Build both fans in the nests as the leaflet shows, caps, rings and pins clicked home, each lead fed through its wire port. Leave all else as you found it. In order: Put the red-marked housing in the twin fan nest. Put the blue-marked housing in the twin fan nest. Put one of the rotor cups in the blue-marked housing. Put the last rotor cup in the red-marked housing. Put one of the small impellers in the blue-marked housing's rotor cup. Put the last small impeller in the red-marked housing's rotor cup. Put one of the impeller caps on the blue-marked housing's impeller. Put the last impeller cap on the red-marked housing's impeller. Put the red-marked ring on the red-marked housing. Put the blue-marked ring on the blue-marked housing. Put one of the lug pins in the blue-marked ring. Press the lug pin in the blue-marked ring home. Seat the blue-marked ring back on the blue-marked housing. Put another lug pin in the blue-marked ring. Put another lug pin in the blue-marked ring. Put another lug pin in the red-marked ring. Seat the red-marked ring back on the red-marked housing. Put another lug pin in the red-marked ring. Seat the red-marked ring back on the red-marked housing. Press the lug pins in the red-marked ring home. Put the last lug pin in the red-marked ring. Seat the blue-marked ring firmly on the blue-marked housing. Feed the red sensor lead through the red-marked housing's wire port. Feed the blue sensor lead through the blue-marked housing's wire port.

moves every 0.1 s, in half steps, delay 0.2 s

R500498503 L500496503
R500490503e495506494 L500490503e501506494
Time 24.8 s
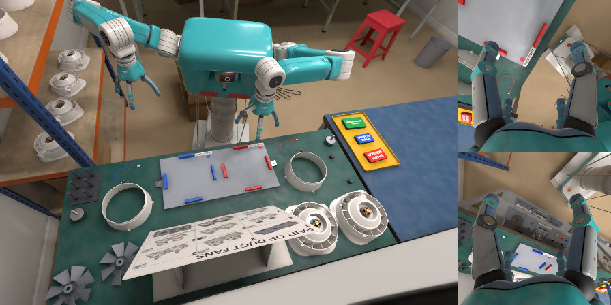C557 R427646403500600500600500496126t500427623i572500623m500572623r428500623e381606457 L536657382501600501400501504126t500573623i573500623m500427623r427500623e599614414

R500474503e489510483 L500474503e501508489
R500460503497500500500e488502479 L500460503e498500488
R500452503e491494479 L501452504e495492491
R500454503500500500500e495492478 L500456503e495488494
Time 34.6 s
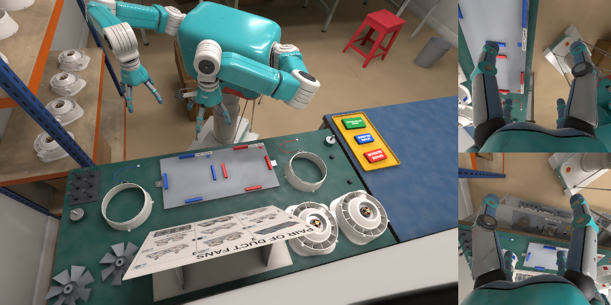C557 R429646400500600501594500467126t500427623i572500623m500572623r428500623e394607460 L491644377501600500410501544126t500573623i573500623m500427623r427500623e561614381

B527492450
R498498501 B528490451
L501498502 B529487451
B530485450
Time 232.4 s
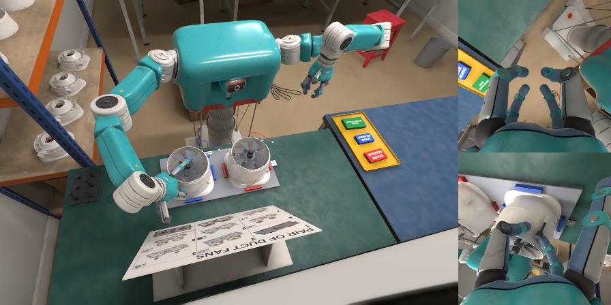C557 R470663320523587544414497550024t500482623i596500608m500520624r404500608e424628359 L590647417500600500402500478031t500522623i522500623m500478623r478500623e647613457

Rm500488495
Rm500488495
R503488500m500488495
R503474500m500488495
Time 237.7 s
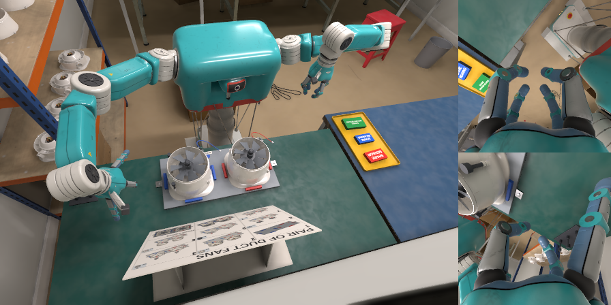C557 R430656317502593537400502500023t500482623i596500609m500518623r406500611e413615367 L590647417500600500402500478031t500522623i522500623m500478623r478500623e647612457

R402518500499438506500r497500497e467504517
R402520500502438506500e467506517
R402524500505438506500r498500498
R408526501508442506500
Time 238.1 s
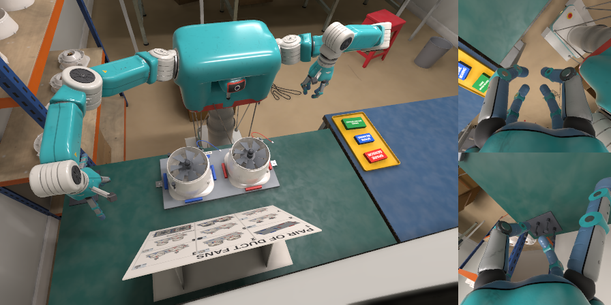C557 R407660317482593532411498454023t500482623i596500609m500518623r406500610e405615371 L590647417500600500402500478031t500522623i522500623m500478623r478500623e647612457

R416528501511446507500
R436528501509456508500
R462526500507470505500r498500498
R480516501504484502500
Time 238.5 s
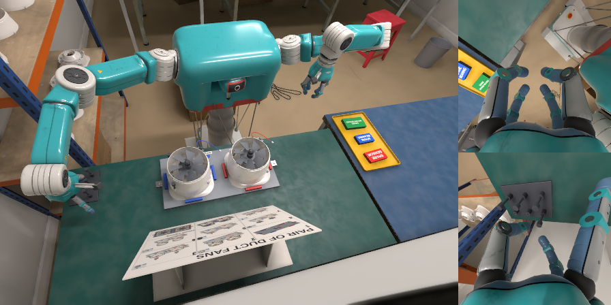C557 R387667317465590527438499422023t500482623i596500609m500518623r406500611e399617374 L590647417500600500402500478031t500522623i522500623m500478623r478500623e647613457

R493504501501494502500
Rr498500498
R501496502
hold
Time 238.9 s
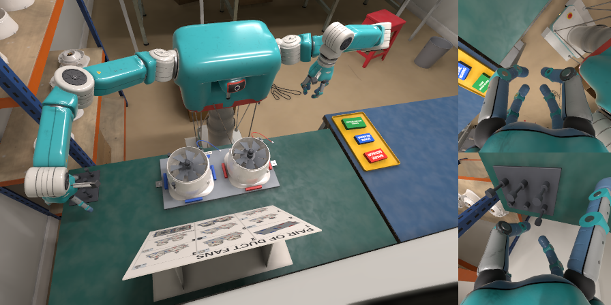C557 R383670317460588525447500415023t500482623i596500609m500518623r407500612e397619375 L590647417500600500402500478031t500522623i522500623m500478623r478500623e647613457

Rr498500498
Rr496500496
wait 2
R498510504
R499522506
R499526506
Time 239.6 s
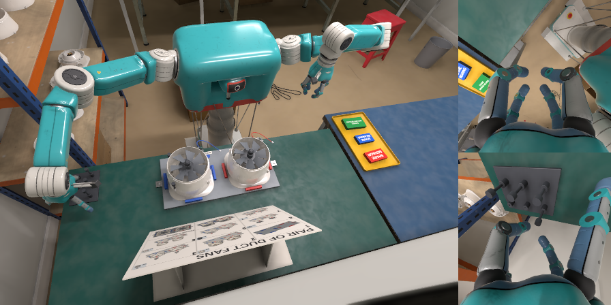C557 R383670317460588525447500415023t500482623i596500609m500518623r408500612e397619375 L590647417500600500402500478031t500522623i522500623m500478623r478500623e647613457

R500524503
R498512501499500498500
hold
R500498503
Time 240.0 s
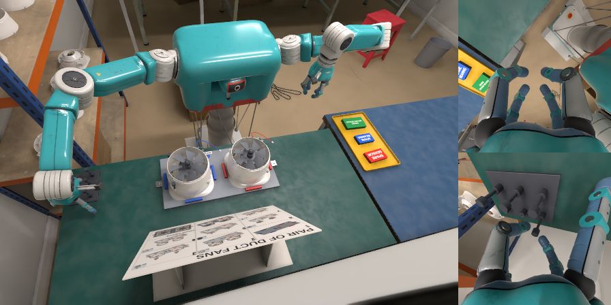C557 R383676317460588525447500415023t500482623i596500609m500518623r408500612e396621376 L590647417500600500402500478031t500522623i522500623m500478623r478500623e647613457

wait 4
Rt500504500m500496500
hold
Rm500495500
Rt500504500m500495500
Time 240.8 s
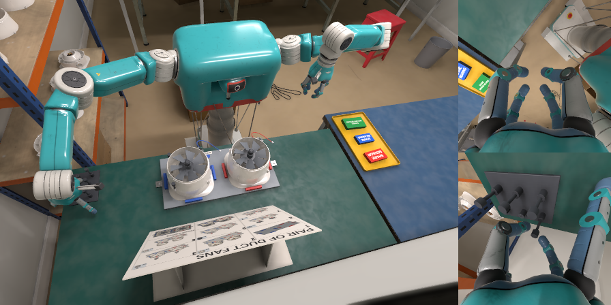C557 R383677317461589525447500415022t500483623i596500609m500518623r408500612e395621376 L590647417500600500402500478031t500522623i522500623m500478623r478500623e647613457

Rm500495500
Rt500504501m500495500
Rt500504501m500495500
Rt500501499m500496498
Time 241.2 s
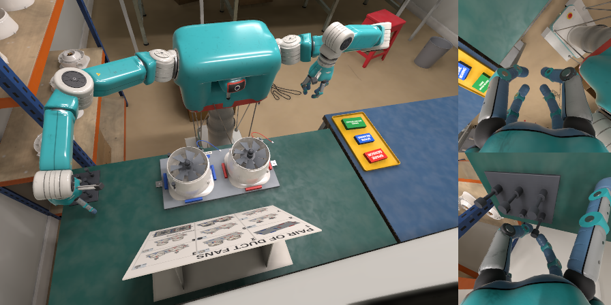C557 R383677318461589525447500415011t500488623i596500609m500512623r408500612e395621376 L590647417500600500402500478031t500522623i522500623m500478623r478500623e647613457

Rt500505496i499500501m500491494r497500498
Rt500509494i496500503m500485491r501500500
R500490500t500510494i493500505r504500503
R498476501r505500504
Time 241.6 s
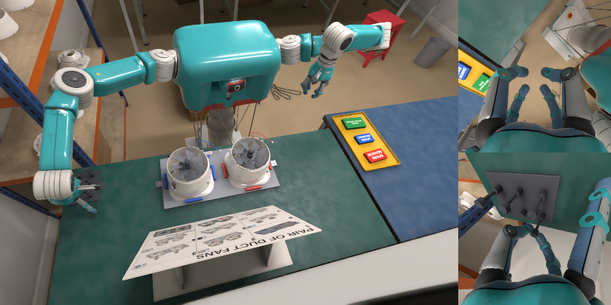C557 R383676317461589525447500415009t500488623i596500609m500510623r408500612e395621376 L590647417500600500402500478031t500522623i522500623m500478623r478500623e647613457

R498462501t500508495i495500504m500489494r505500504
R498452501t500505498i494500504m500493497r506500504
R501446502t500504499m500495498r503500502
R503442500t500504498i495500503
